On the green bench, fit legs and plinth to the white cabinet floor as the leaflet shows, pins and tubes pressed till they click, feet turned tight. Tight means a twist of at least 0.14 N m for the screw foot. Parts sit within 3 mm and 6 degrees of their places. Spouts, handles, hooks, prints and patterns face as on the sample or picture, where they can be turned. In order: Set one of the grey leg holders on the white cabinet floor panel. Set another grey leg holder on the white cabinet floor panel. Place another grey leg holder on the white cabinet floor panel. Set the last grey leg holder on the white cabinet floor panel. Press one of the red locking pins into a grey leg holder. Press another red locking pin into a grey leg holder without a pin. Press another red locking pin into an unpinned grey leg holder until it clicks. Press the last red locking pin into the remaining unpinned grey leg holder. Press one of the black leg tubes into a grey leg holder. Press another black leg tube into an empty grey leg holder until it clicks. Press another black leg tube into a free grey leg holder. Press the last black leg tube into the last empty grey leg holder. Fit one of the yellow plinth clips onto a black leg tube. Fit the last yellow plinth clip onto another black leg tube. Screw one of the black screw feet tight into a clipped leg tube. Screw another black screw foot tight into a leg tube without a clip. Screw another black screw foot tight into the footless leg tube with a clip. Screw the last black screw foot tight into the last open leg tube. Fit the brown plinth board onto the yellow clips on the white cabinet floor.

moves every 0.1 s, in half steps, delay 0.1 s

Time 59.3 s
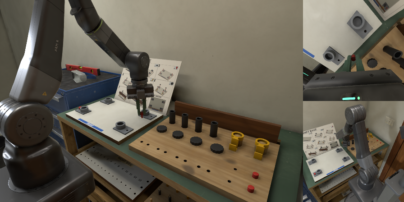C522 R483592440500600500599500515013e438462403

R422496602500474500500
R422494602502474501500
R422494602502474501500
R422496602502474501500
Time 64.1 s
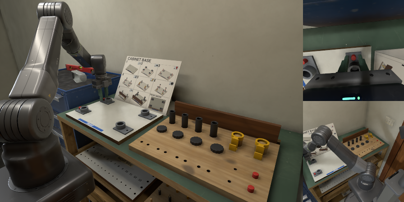C522 R422604519500600500565500576029e407489447

R502488497
R501468496
R515452479501504498500
R542446451500512500500
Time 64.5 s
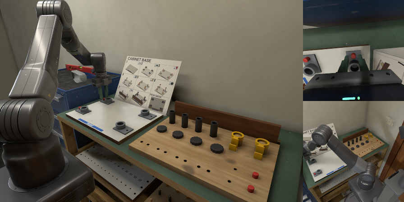C522 R422600519500600500565500576029e407487446

R565456426500518500500
R577478413500522500500
R581494408500524500500
R585498406500526500500
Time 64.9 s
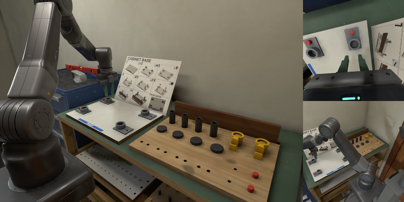C522 R437593503500600500575500566029e413477435

R585498406500526500500
R583500405500524500500
R583500405498524499500
R585500406498524499500
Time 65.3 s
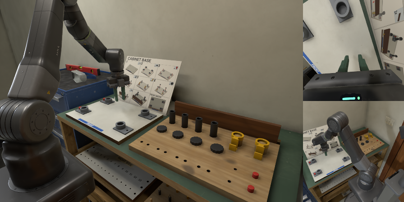C522 R456593482500600501586500550029e423470425

R584500407500524500500
R582500406500524500500
R583500405498526499500
R583500405498526499500
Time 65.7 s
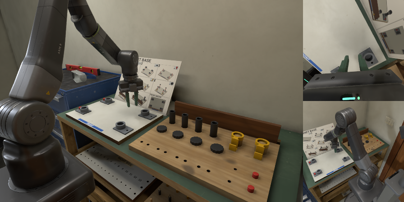C522 R474593462499600501594500533029e432466416

R584500407498524499500
R582500406498524499500
R582500406500524497500
R584500407501524498500
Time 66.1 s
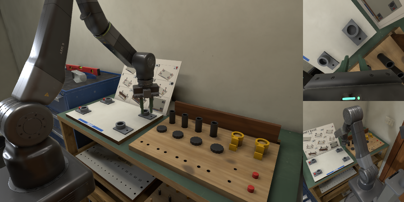C522 R493594441500600500599500514029e442465408

R584500407500524500500
R584500407498524499500
R584500407498524499500
R582500406498526499500
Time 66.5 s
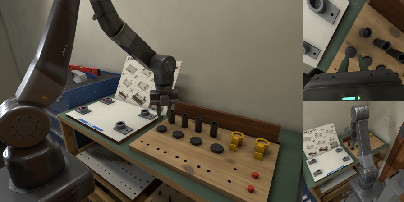C522 R511594421500600501600500496029e453466399

R582500406498526499500
R582500409498524499500
R582500409498524499500
R582500409498524499500
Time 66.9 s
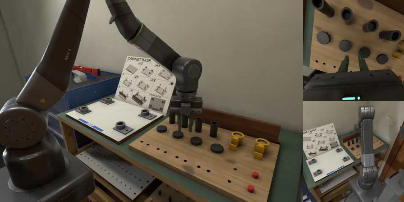C522 R530594400500600500597500477029e464470391

R581500408501524498500
R581500408501524498500
R581500408498524499500
R581500408498526499500
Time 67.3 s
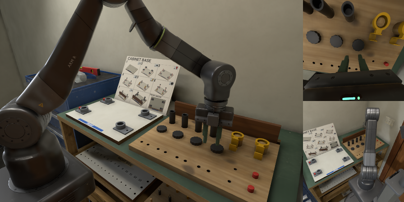C522 R549595380500600501591501459029e476476381

R580500409498526499500
R577498413498524499500
R565498426500520500500
R546498447501514498500
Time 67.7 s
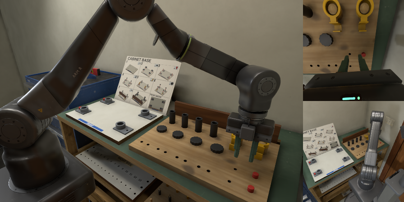C522 R567595360499600500582500443029e488485372

R525498469500508497500
hold
R500498500
hold
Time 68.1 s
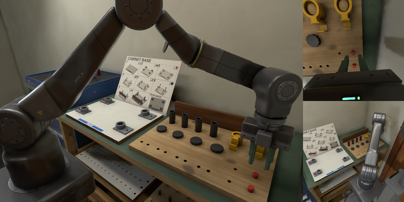C522 R572595355500600500579500438029e492490368

hold
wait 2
R494498501
R493498503
hold
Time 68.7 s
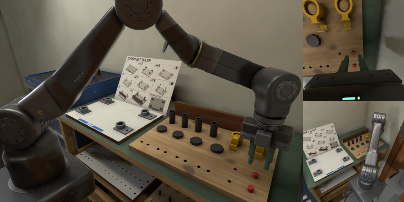C522 R571595355500600500579500438029e492490368

hold
hold
R498520499
R498542499
R497548500
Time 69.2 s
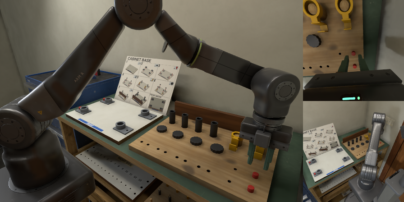C522 R571597355500600500579500438029e492491368

R497538500500500500471
R496520499
hold
hold
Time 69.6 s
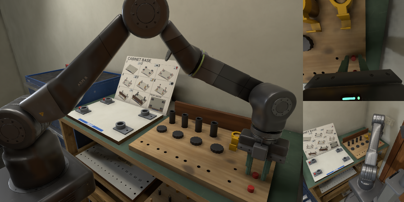C522 R571605355500600500579500438029e495495368

R497498500
hold
R497496500
R497478500
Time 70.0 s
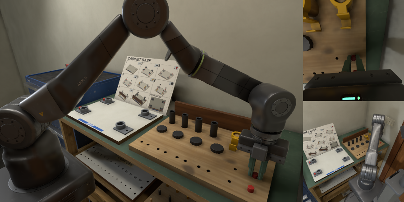C522 R571606355500600500579500438014e495495368

R492458504500502500500
R464452523500516500500
R430458546500530500500
R409472562500538500500
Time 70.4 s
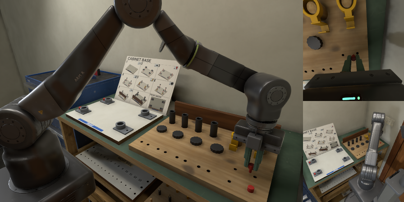C522 R566598358500600500573500432014e491489369

R399488568502544501500
R397496569502546501500
R396498570500546500500
R396498570500546500500
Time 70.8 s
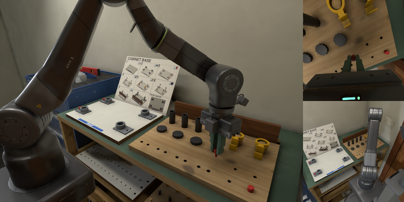C522 R547595372500600500551500414014e477476376

R396498570502546501500
R397498569502546501500
R397498569502546501500
R396496570502546501500
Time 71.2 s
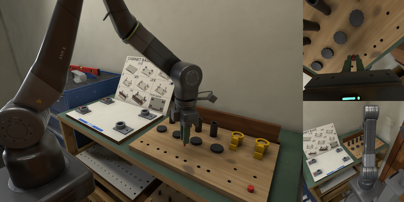C522 R522595389501600500514500401014e463467383

R397496571502546501500
R397498571500546503500
R396500570500546503500
R396498570500546500500
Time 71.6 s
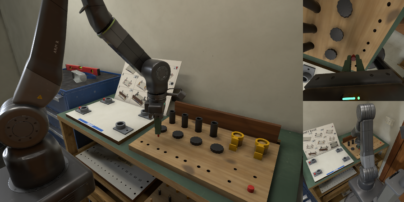C522 R499595405500600500479500402014e449462390

R398498570500546500500
R401498569502546501500
R407498564502542501500
R428498549502532501500
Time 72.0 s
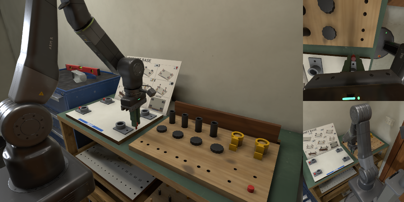C522 R477595420500600499447500415014e436458395

R454500533502522501500
R478500516502512501500
hold
hold
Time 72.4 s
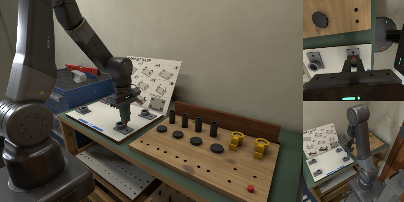C522 R469595426500600500435500424013e430457397

hold
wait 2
R500500500
hold
R501500498
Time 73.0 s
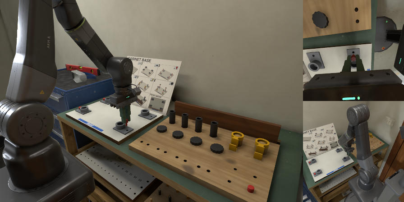C522 R469595426500600500435500424013e430457397

hold
hold
hold
R498512499
R497526500
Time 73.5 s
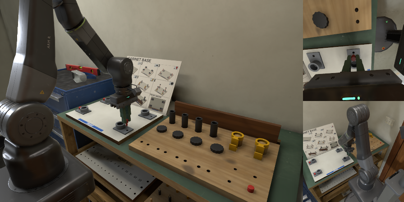C522 R469595426500600500435500424013e430458397

R499526502
R500520500
R501518498
R500518497
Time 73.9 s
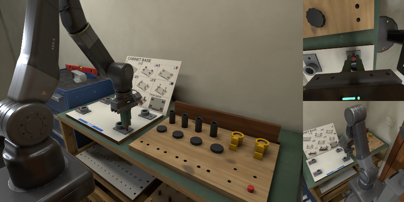C522 R469601426500600500435500424013e433460402

R498522499
R498524499
R498524499
R498526499
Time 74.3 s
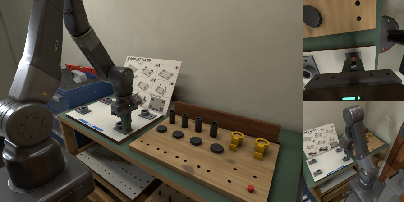C522 R469604426500600500435500424013e435462405

R498522499
R500518500
R498508499
R498496499
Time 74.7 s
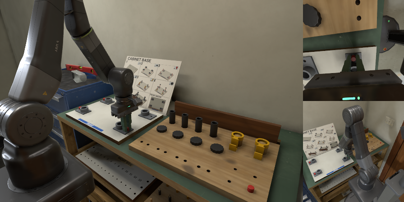C522 R469605426500600500436500424014e436463406

R498494499
hold
hold
R498494499500500500515
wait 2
